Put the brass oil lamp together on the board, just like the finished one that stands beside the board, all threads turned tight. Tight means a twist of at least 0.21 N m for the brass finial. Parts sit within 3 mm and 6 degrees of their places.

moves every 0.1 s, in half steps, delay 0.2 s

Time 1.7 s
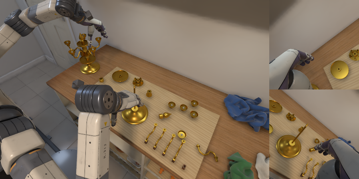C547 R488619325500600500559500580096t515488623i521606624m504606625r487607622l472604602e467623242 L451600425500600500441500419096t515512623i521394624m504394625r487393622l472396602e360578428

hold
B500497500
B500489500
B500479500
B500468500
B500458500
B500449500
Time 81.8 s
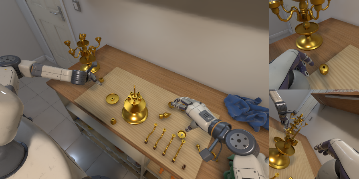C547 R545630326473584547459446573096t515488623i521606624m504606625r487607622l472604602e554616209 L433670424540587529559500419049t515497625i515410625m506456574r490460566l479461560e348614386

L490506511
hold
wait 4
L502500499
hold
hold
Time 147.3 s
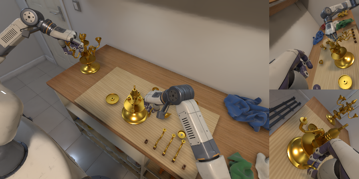C547 R519647356503599509422497563004t515536624i524555625m506555625r490542556l478541551e556629266 L429604400529596495406530516025t517481606i517426607m506456574r490460566l479461560e330603374

R473440579507504500500e478460576
R444452559506504499500
R427464537506504499500
R439486518
R466502509
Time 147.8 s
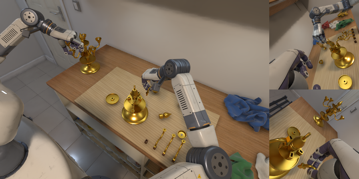C547 R512634373504599513424494565004t515536624i524555625m506555625r490542556l478541551e551621284 L429604400529596495406530516025t517481606i517426607m506456574r490460566l479461560e330604374

R486508504
hold
hold
hold
R498504501501500497500
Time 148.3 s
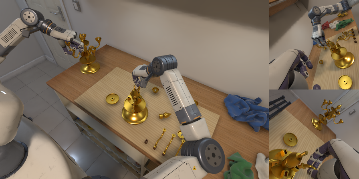C547 R505634375504599514425493565004t515536624i524555625m506555625r490542556l478541551e550621286 L429604400529596495406530516025t517481606i517426607m506456574r490460566l479461560e330604374

R497508502500498496500
R497510502
R498510501
R500510500
R500508500
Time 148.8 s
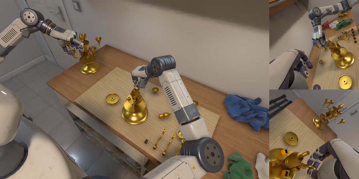C547 R505636376505599514424495565004t515536624i524555625m506555625r490542556l478541551e549622286 L429604400529595495406530516025t517481606i517426607m506456574r490460566l479461560e330604374

R500506500
hold
hold
hold
R500506500
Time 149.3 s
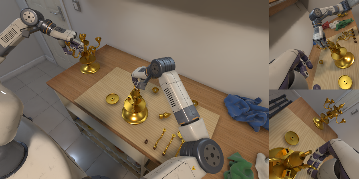C547 R505637376505599514424495565004t515536624i524555625m506555625r490542556l478541551e549623286 L429604400529595495406530516025t517481606i517426607m506456574r490460566l479461560e330604374

R502514499501500502500
R502518499
R502514499500500504500
R500508500
hold
hold
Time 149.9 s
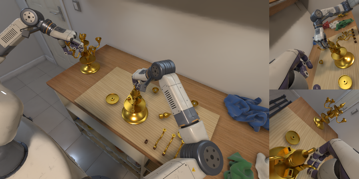C547 R505640376503599515424493565003t515536624i524555625m506555625r490542556l478541551e550625285 L429604400529595495406530516025t517481606i517426607m506456574r490460566l479461560e330604374

R497502502500492500500
R495500503500484500500t502510497i498493498m500494497r500501500
R491500505500476500500
R490500506500472500500
R488500507500468500500
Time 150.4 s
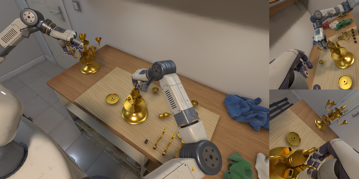C547 R504640376502599515420493559003t515536624i524554626m506554625r490543556l478541551e548625287 L429604400529596495406530516025t517481606i517426607m506456574r490460566l479461560e330604374

R490500506500466500500
R488500507500466500500
R490500506500468500500
R490500503500476500500
R494500501499484498500
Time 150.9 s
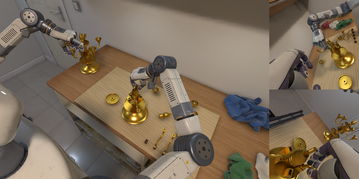C547 R501640378497599515405493531003t515536624i523554626m506554625r490543556l478541551e544625294 L429604400529596495406530516025t517481606i517426607m506456574r490460566l479461560e330604374

R498500501499496498500
R500500500500504500500
R502500499500508500500m500496498
R504500500500508500500
hold
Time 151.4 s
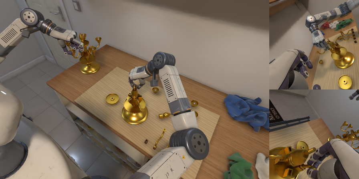C547 R501640378497599514404493527003t515536624i523554626m506554625r490543556l478541551e543625295 L429604400529595495406530516025t517481606i517426607m506456574r490460566l479461560e330604374

hold
R500500500
hold
hold
Rt500505499i499497499m500498499
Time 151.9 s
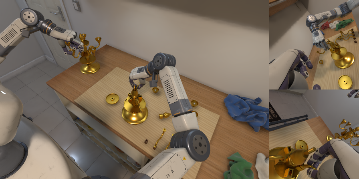C547 R501640378497599514405493529003t515536624i523554626m507554625r490543556l478541551e543625295 L429604400529595495406530516025t517481606i517426607m506456574r490460566l479461560e330604374

Rt501500500i500499500m500499500
Rt500498500i500502500m500502500
Rt500496500i500504500m500504500
Rt500493500i500512501m500510500r500499502l500499501
Rt500495500i500509500m500508500r500498504l500498505
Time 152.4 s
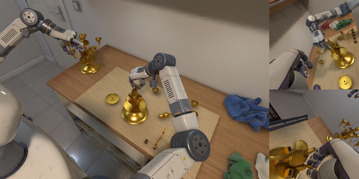C547 R501640378497599514405493529007t515534624i524556626m507555625r490543556l478541551e543625295 L429604400529595495406530516025t517481606i517426607m506456574r490460566l479461560e330604374

Rt500499500i500504499r500499503l500499504
Rr500499506l500499503
hold
Rr500499505l501500502
Rr500500502
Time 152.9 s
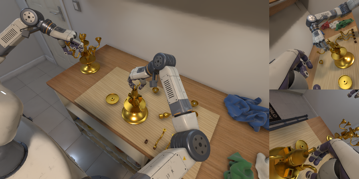C547 R501640378497599514405493529020t515529624i523564625m507564625r490541562l478539555e543625295 L429604400529595495406530516025t517481606i517426607m506456574r490460566l479461560e330604374

Rr500500502l501500502
Rl500500502
R500496500t500494500i500506500m500506500
R501478497t500493500i500507500m500507500l500500502e505482497
R505460492500502500500t500494500
R529462490500504500500
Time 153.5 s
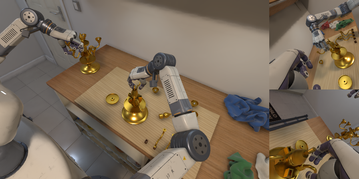C547 R501639378497599514405493529029t515525624i523569625m507569625r490540566l479539559e544623294 L429604400529595495406530516025t517481606i517426607m506456574r490460566l479461560e330603374

R554478489499508498500
R578508486497512499500
R584536477497514499500
R573552454495514499500
R551552430495514499500
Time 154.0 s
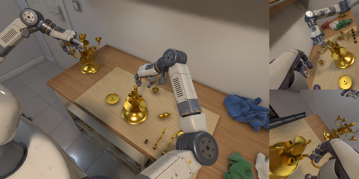C547 R515636374499599513407494537033t515523624i523571625m507571625r490540566l479539560e548622288 L429604400529595495406530515025t517481606i517426607m506456574r490460566l479461560e330603374

R528548411495514499500e539528405
R514544403496514498500
R509542399496512498500
R509544399496512500500
R509544402496512500500
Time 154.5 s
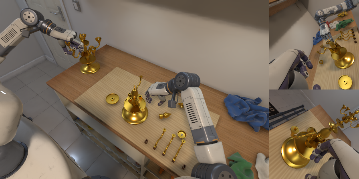C547 R523649352502600510412497548033t515523624i523571625m507571625r490540566l479539560e557629264 L429604400529595495406530516025t517481606i517426607m506456574r490460566l479461560e330603374

R509544402496514500500
R509540406495512499500
R509536413496512500500
R505528434496508500500
R504520456497506499500
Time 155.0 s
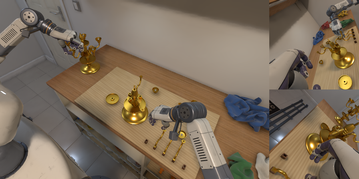C547 R525659328503600506418499558033t515523624i523571625m507571625r490540566l479539560e559631236 L429604400529595495406530516025t517481606i517426607m506456574r490460566l479461560e330603374

R501510478
hold
R500500500
hold
hold
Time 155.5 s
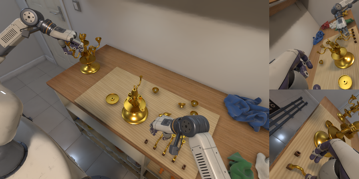C547 R526662321504600505420500560033t515523624i523571625m507571625r490540566l479539560e558630229 L429604400529595495406530515025t517481606i517426607m506456574r490460566l479461560e330603374

R495514491498500501500t500506500i500496500m500495500
R490530483
R490542483t500505500i500496500m500495500
R494542490t500504500i500496500m500495500
R498538497t500504500i500496500m500495500
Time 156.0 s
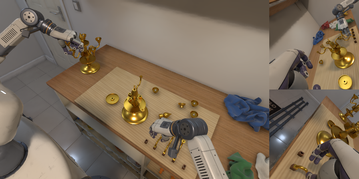C547 R524668319504600504420500560023t515528624i523566625m507565625r490540566l479539560e557631226 L429604400529595495406530516025t517481606i517426607m506456574r490460566l479461560e330603374

R500532500t500504500i500495500m500495500
R500520500t500504500i500495500m500495500
Rt500504500i500495500m500495500
Rt500504500i500495500m500494500
Rt500505500i500495500m500494500
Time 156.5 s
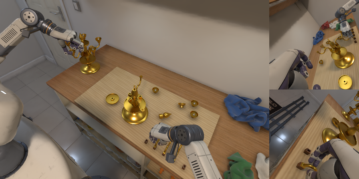C547 R524673319503600504420500560010t515534624i524560625m507558626r490540566l479539560e556632225 L429604400529595495406530516025t517481606i517426607m506456574r490460566l479461560e330603374

Rt500505500i500495500m500499500
Rt500501500i500498500m499498499
Rt500505498i499498499m499495498r500500499l500500499
Rt500510496i499496498m499493497r500500497l500500497
Rt501513495i499495497m500493496l501500497
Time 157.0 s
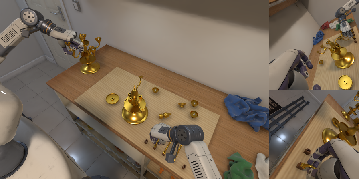C547 R524673318503600504420500560005t515536625i524556626m506555626r490540566l479539560e556632225 L429604400529595495406530516025t517481606i517426607m506456574r490460566l479461560e330603374

Rm500493497r500500497
Rr500500497l501501498
Ri499494498l500500498
Rr500500497l500500498
Rr500500497l500500498
hold
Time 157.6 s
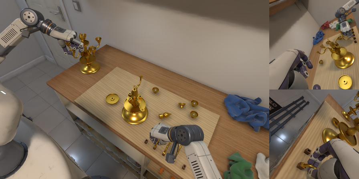C547 R524673318503600504420500560003t516537624i524556625m507554626r491540560l479540555e556632225 L429604400529595495406530516025t517481606i517426607m506456574r490460566l479461560e330603374

Rr500501497l500501498
R501496502
R502476503
R502454511501504502500r499501499l500501499e508482509
R506442534503516501500
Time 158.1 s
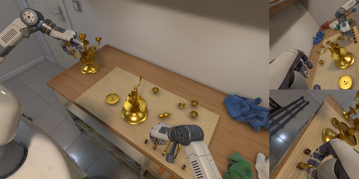C547 R524672319503600504420500560003t516537624i524556625m507554626r491541557l479541552e557632225 L429604400529595495406530516025t517481606i517426607m506456574r490460566l479461560e330603374

R512442556502528499500
R515442572503534498500r500501499
R517442579504536500500
R517442579504536500500
R514442578505538497500
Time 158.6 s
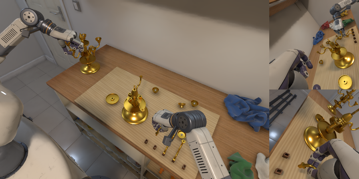C547 R527657333505600505436499577003t516537624i524556625m507554626r490542556l478542551e559630237 L429604400529596495406530516025t517481606i517426607m506456574r490460566l479461560e330604374

R507444575505538497500
R496446572505538497500
R480450568503538498500
R465452563503538498500
R448456557505536497500
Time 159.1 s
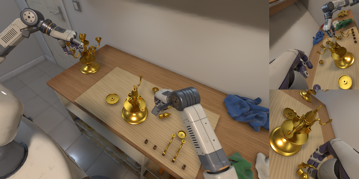C547 R528643352508599507464497593003t516537624i524556625m507554626r490542556l478542551e559626255 L429604400529596495406530516025t517481606i517426607m506456574r490460566l479461560e330604374

R436460552504536495500
R428464548504536495500
R432470543503532498500
R452486529502522499500
R473502516502514499500
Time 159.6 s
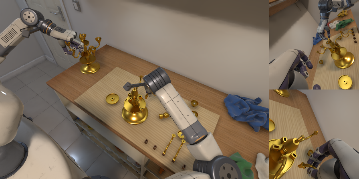C547 R513633365513599507495494600003t516537624i524556625m507554626r490542556l478542551e554621277 L429604400529596495406530516025t517481606i517426607m506456574r490460566l479461560e330604374

R490508506
hold
hold
hold
R500500500500498500500
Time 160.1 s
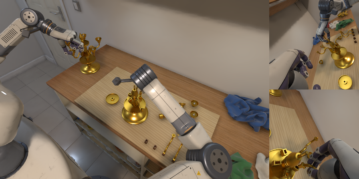C547 R509634367513599507501493600003t516537624i524556625m507554626r490542556l478542551e552620281 L429604400529596495406530516025t517481606i517426607m506456574r490460566l479461560e330604374

R500502500500494500500
R500504500500494500500
R498504501502494499500
R498504501502494499500
R498504501499494498500t501510497m499493496r500501500
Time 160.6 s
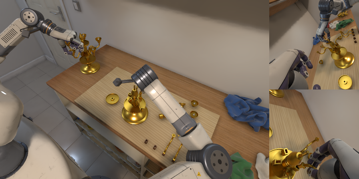C547 R509634367513599507497493600003t516537624i524556625m507554626r490542556l478542551e552621281 L429604400529595495406530516025t517481606i517426607m506456574r490460566l479461560e330604374

R500504500500496500500
R498506501500496500500
R500508500
R499508498
R499506498
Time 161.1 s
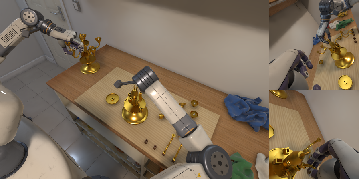C547 R509636367513599508493493600003t516537624i524556625m507554625r490543556l478542551e553622280 L429604400529595495406530516025t517481606i517426607m506456574r490460566l479461560e330604374

hold
hold
hold
R501506502501498502500
R503514501502498503500
R503518498500498504500
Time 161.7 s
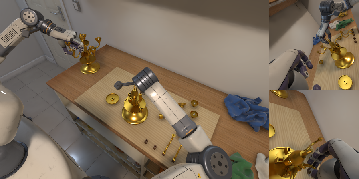C547 R508637367513599508493493599003t516537624i524556625m507554625r490543556l478542551e553623280 L429604400529595495406530516025t517481606i517426607m506456574r490460566l479461560e330604374

R502516499500496504500
Re504500491
hold
hold
hold
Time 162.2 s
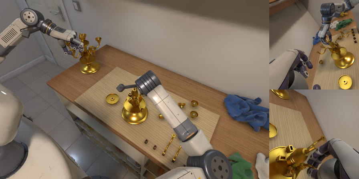C547 R509640367510599509491492599003t516537624i524556625m507554625r490543556l478542551e553624277 L429604400529595495406530516025t517481606i517426607m506456574r490460566l479461560e330603374

hold
R499500503500492500500
R499500505500484500500
R499500510500474500500t500511496m499495497
R501500513500468500500
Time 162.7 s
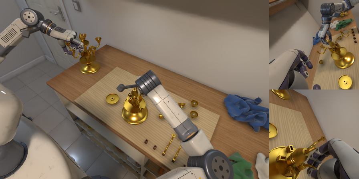C547 R509640368510599509487492599003t516537624i524555625m507553625r490543556l478542551e553624277 L429604400529595495406530516025t517481606i517426607m506456574r490460566l479461560e330603374

R499500514501464502500
R497500514501464502500
R497498514500464500500
R495498515500462500500
R494500513502462499500
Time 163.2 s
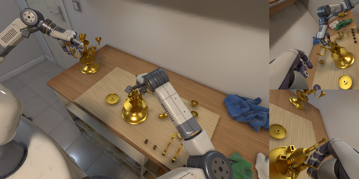C547 R508640371506599512460492591003t516537624i524555625m506553625r490543556l478542551e553625278 L429604400529596495406530516025t517481606i517426607m506456574r490460566l479461560e330603374

R494500513502464499500
R493500511500464500500
R493500511500464500500
R490500511500464500500
R490500511500464500500
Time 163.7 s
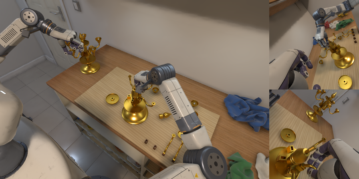C547 R506640374502599513430492571003t516537624i524555625m506553625r490543556l478542551e550626283 L429604400529596495406530516025t517481606i517426607m506456574r490460566l479461560e330603374

R489500509500462500500
R489500509500462500500
R489498509500464500500
R489498509500464500500
R488500507500464500500
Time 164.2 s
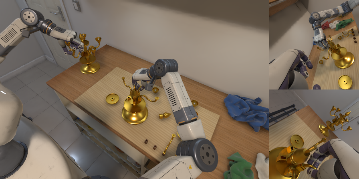C547 R504640376498599513412492547003t516537624i524555625m506553625r490543556l478542551e546626290 L429604400529596495406530516025t517481606i517426607m506456574r490460566l479461560e330603374

R487500505500464500500
R489500504500470500500
R490500503500478500500
R496500500m500496498
R502500499500502500500e505494497
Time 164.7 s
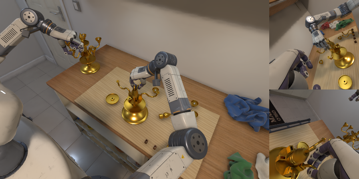C547 R501640378494599512402492519003t515537624i524555625m506553625r490543556l478542551e541625298 L429604400529596495406530516025t517481606i517426607m506456574r490460566l479461560e330603374

R503500498500510500500
R503500498500510500500
hold
hold
hold
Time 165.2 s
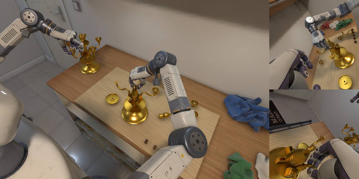C547 R501640378494599512403492521003t515537624i524555625m507554625r490543556l478542551e542624296 L429604400529595495406530516025t517481606i517426607m506456574r490460566l479461560e330603374

Rt500506498i499497499m500498499
Rt500499500i500499500m500499500
Rt500498500i500502500m500502500
Rt500496500i500504500m500504500
Rt500493500i500508500m500511500r500499502l500499501
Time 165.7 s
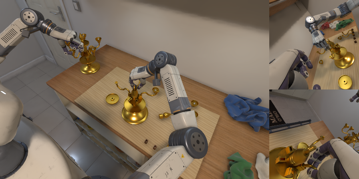C547 R501640378494599512403492522005t515535624i524556625m507554625r490543556l478542551e542624296 L429604400529595495406530516025t517481606i517426607m506456574r490460566l479461560e330603374

Rt500495500m500509500r500500504l500498504
Rr500499504l500499503
Rl501499506
Rr500497504l501499504
Rr500498504l501499504
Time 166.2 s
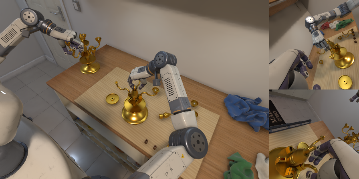C547 R501640378494599512403492522020t515529624i524564625m507565625r490542560l478540555e542624296 L429604400529595495406530516025t517481606i517426607m506456574r490460566l479461560e330603374

Rr500499504
Rl500500501
hold
R500496500t500493500i500507500m499506500r500500501
R501476497
R508454493499502498500
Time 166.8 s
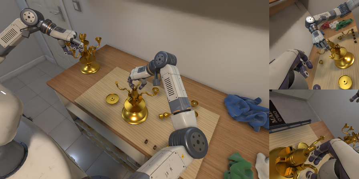C547 R501640378494599512403492522021t515529624i524564625m507565625r490540565l479539560e542624296 L429604400529595495406530516025t517481606i517426607m506456574r490460566l479461560e330603374

R525438483499504498500
R548434471499506498500
R572444461497510499500
R591458453496514498500
R593476442496516498500e541488436
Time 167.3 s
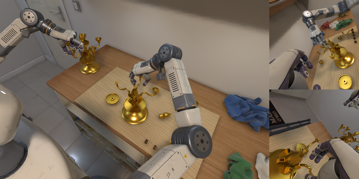C547 R508627373496599512403493525034t515522624i524571625m506571625r490540566l479539560e546617293 L429604400529595495406530515025t517481606i517426607m506456574r490460566l479461560e330603374

R585492433496516498500e544494425
R568520422496516498500
R547544416496516498500
R531562412496514498500
R519572412497514499500
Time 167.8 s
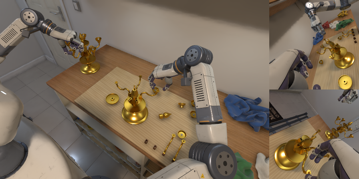C547 R528626357499600510408496538034t515522624i524571625m506571625r490540566l479539560e556619273 L429604400529595495406530516025t517481606i517426607m506456574r490460566l479461560e330604374

R513574413497514499500
R511574414496514500500
R511574414495514499500
R511574417497514499500
R512572418497514499500e492498389
